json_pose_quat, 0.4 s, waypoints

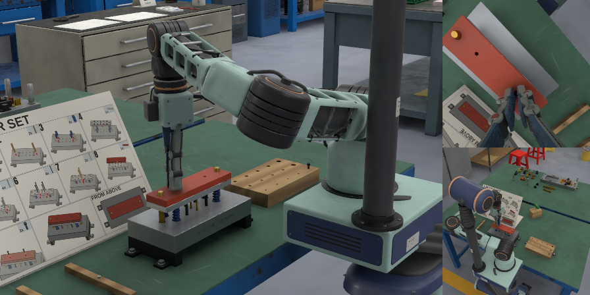R 318 226 964, 0 -1 -100, -87 49 0, 7. Base. Camera -624 1220 1484, 60 -73 -32, -77 -63 -1
{"arm": {"position": [0.318, 0.226, 0.964], "rotation": [0.001, 0.507, -0.862, 0.003], "gripper": 0.007}, "base": [0.000, 0.000, 0.000]}

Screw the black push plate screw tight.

{"arm": {"position": [0.318, 0.226, 0.963], "rotation": [0.003, 0.590, -0.807, 0.002], "gripper": 0.016}}
